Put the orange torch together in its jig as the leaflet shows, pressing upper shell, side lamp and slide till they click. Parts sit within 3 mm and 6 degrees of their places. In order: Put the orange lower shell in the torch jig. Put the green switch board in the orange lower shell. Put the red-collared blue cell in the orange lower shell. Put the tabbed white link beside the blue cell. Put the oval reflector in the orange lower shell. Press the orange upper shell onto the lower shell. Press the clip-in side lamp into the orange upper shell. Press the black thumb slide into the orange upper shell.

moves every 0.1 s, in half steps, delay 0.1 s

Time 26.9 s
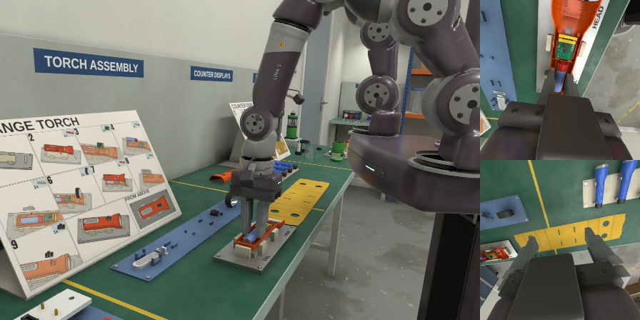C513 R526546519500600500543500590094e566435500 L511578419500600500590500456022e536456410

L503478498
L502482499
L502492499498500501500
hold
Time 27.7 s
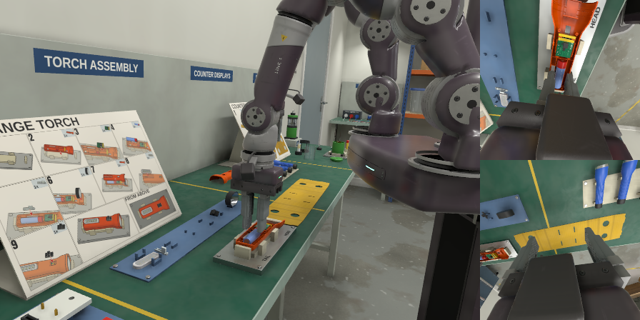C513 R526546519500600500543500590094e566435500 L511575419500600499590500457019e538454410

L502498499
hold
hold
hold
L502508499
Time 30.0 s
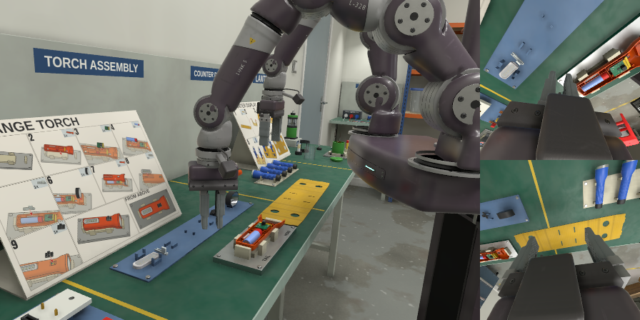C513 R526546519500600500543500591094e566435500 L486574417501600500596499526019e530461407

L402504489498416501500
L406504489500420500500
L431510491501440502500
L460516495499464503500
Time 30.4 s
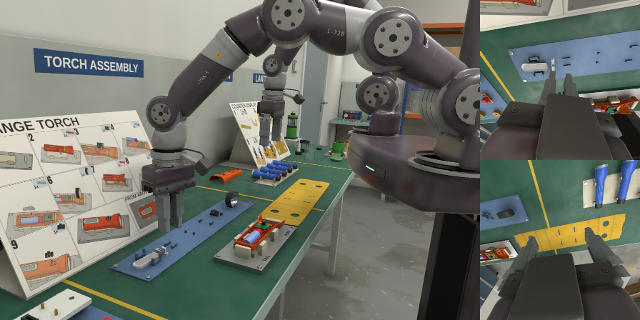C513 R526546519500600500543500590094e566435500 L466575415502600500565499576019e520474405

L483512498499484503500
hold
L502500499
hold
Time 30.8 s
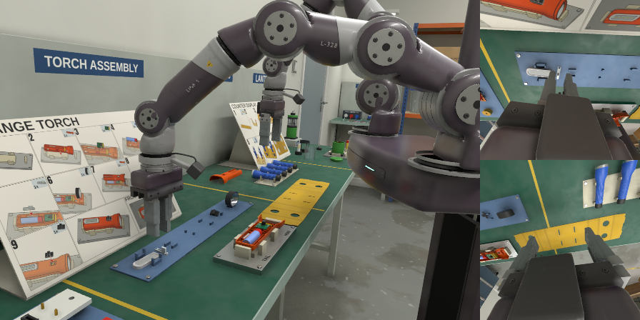C513 R526546519500600500543500590094e566435500 L462577414501600500556500583019e518479405

hold
hold
L502518496
L503536494501498502500
L502538495
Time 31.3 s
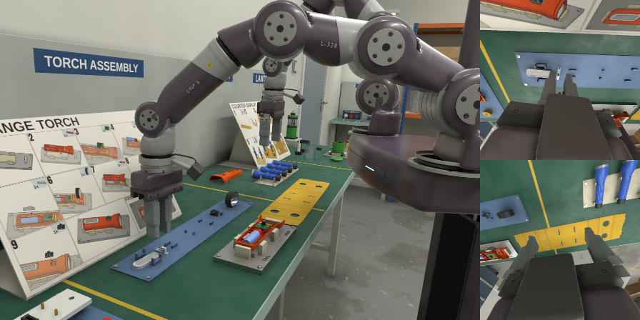C513 R526546519500600500543500590094e566435500 L462578414500600500556500583019e517480405

L501526497
L502514499
hold
hold
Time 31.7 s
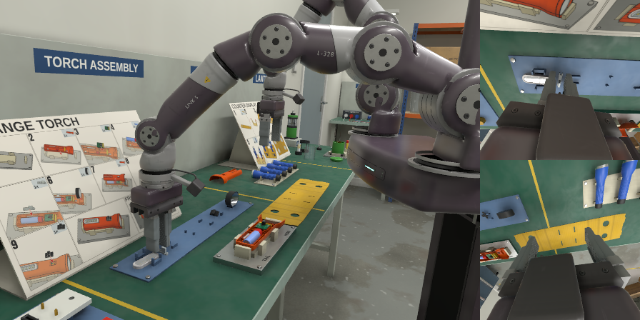C513 R526546519500600500543500590094e566435500 L462585414500600500556500583019e516485404

L502498499500500500481
hold
hold
hold
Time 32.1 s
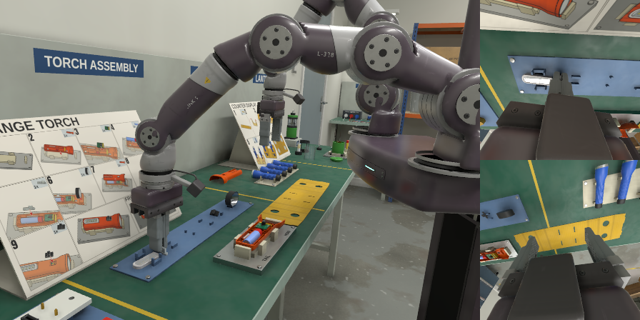C513 R526546519500600500543500590094e566435500 L462585414500600500556500583003e516485404

hold
hold
L510472501500494500500
L522450502499486498500
L543452503498458497500
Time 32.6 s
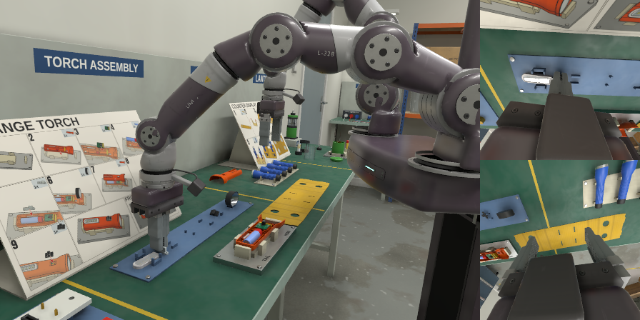C513 R526546518500600500543500590094e566435500 L463583414500600500554500584003e517483404

L563470506499428494500
L574478509499414494500
L579480510500412491500
L582482511500412491500
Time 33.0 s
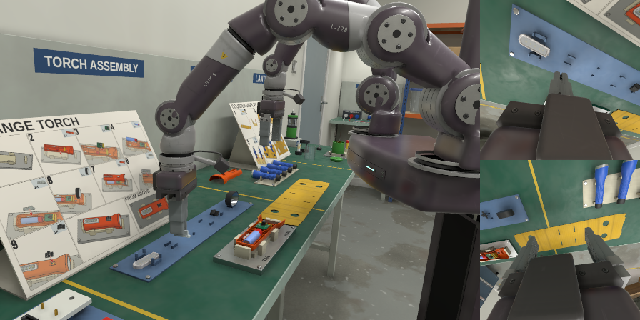C513 R526546519500600500543500590094e566435500 L474576415502600500513500599003e522471405

L582482511501412493500
L582484511503416494500
L579484510503422494500
L572488510503420494500
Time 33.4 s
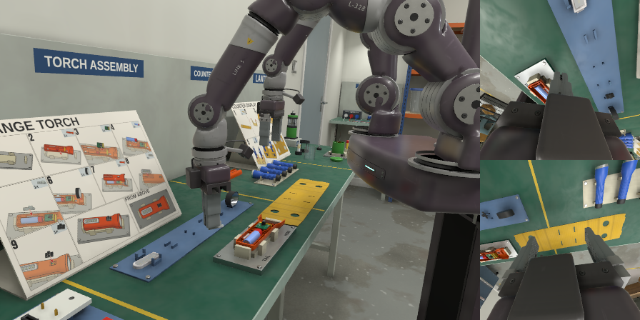C513 R526546519500600500543500590094e566435500 L491573417506600504451499587003e530461406

L563494510504420495500
L548504507502438496500
L534510504502462499500
L519508501502484499500
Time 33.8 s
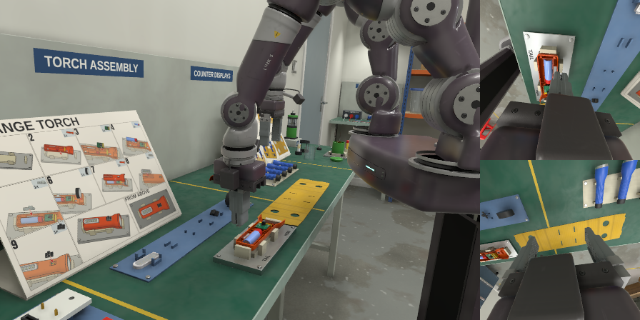C513 R526546519500600500543500590094e566435500 L504572419505599509413500550003e535455406

hold
hold
L502500499500500500500
hold
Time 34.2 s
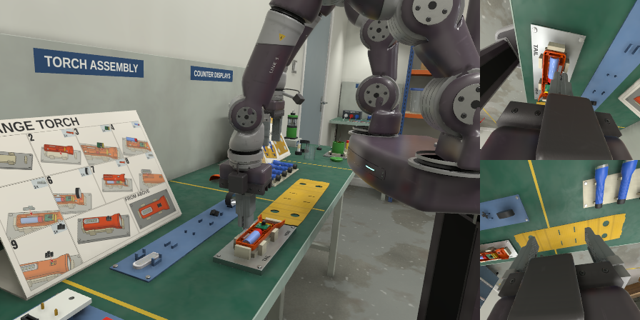C513 R526546519500600500543500590094e566435500 L506573420505599511410500544003e536455406

L501508497
Re502500499 L502516495e484508500
L500514496
L497508499
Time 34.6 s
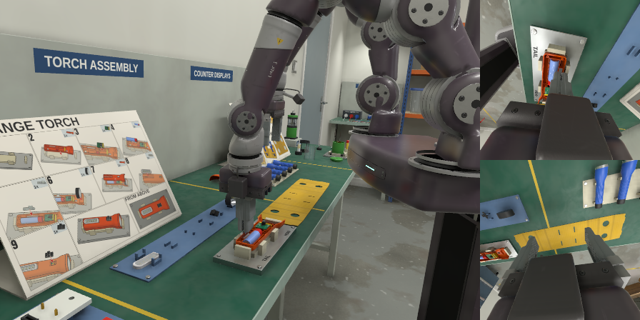C513 R526546519500600500543500590094e566435500 L507575419505599510410500544003e534456406

L500506500
L502506499
L502504496498500504500
L502502495493500504500
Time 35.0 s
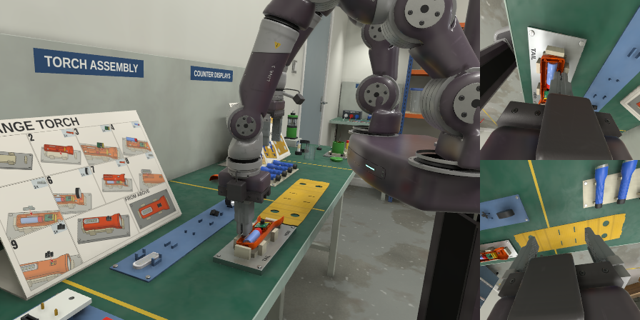C513 R526546519500600500543500590094e566435500 L506577419505599510410500544003e533457406

L502500496485500506500
L504500500482500508500
L504500502488500507500
L505498504
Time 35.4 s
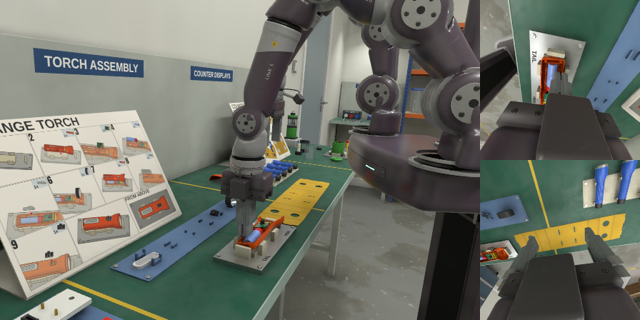C513 R526546519500600500543500590094e566435500 L506577419500600500410500544003e534457409

L503498501
hold
hold
L502498499500500500510
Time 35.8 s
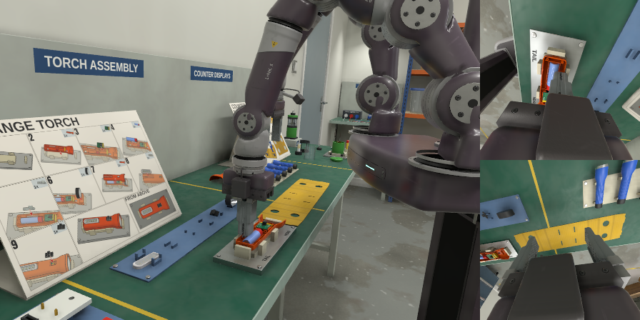C513 R526546518500600500543500590094e566435500 L506577419499600500410500543003e534457410

L502498499500500500506
hold
hold
hold
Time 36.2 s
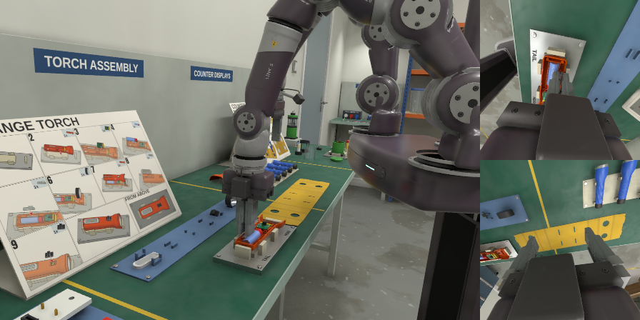C513 R526546519500600500543500590094e566435500 L506577419499600499410500543008e534457411

hold
R488508484500480500460 L506476487500502500500
R473520465500456500460 L514454469500506500500
R460530447500436500460 L525450438500510500500
R450534436500422500479 L534456410500514500540
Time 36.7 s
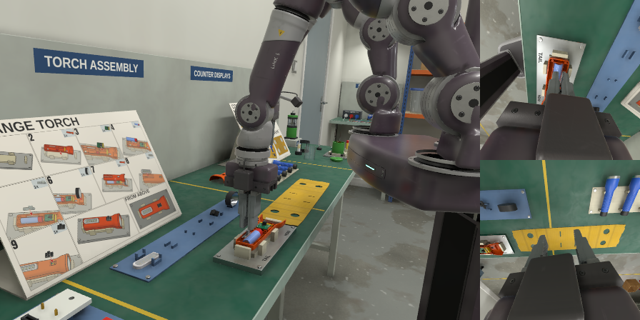C513 R522549514500600500523500597054e563437500 L508571415499600500411499546008e537453408

R445536432498414501500 L539460398502518499540
R444538430498412501500 L540460397502518499540
R444540430499412503500 L540460397499518498540
R445540432499412503500 L540460397497518499529
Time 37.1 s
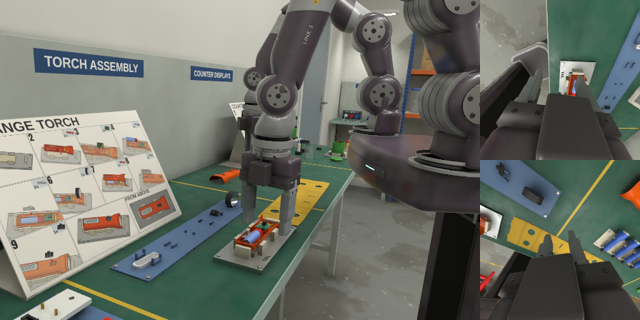C513 R510558500501600500462500592033e551443495 L516563394499600501418498557080e545444394

R447538436498414501500 L539460395497518499500
R451536438498420501500 L538462396499518498500
R464534453498440501500 L536462397499518498500
R477530472499464503500 L539460398499518498500
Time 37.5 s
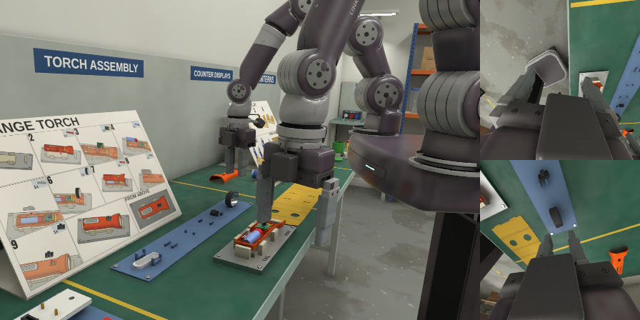C513 R500566487501600500416501555033e541451488 L523555371499600501426498567094e555437382

R490518487499484503500 L542460400497518499500
L543462402497516499500
L536478422496514498500
L527492446498510497500
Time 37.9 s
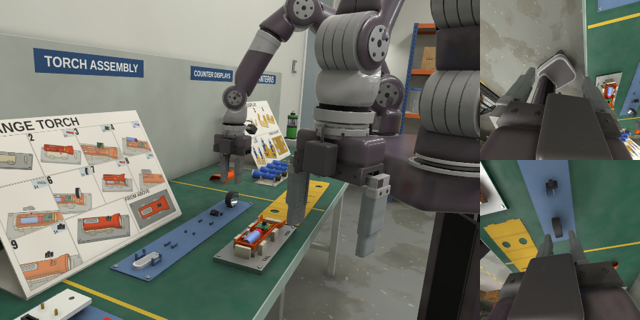C513 R498569484500600500411500545033e537455486 L531547351499600501435498576094e565434375

L515500473
hold
L502498499
L503498501498500501500
